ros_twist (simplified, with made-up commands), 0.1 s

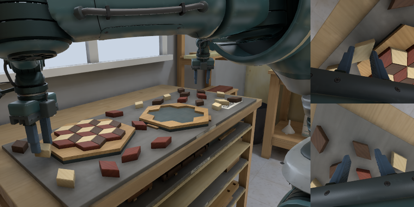R 649 -346 83, 13 -11 -99, -64 -77 1, 51. L 429 492 65, 1 0 -100, 68 -74 1, 35. Base. Camera -160 575 314, 77 -58 -28, -61 -80 -2

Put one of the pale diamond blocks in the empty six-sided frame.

right_twist: {linear: {x: 0.000, y: 0.000, z: 0.000}, angular: {x: 0.00, y: 0.00, z: 0.00}}
right_gripper: {position: 0.051}
left_twist: {linear: {x: 0.041, y: -0.168, z: 0.094}, angular: {x: 0.00, y: -0.01, z: -0.65}}
left_gripper: {position: 0.000}
cmd_vel: {linear: {x: 0.000, y: 0.000}, angular: {z: 0.00}}
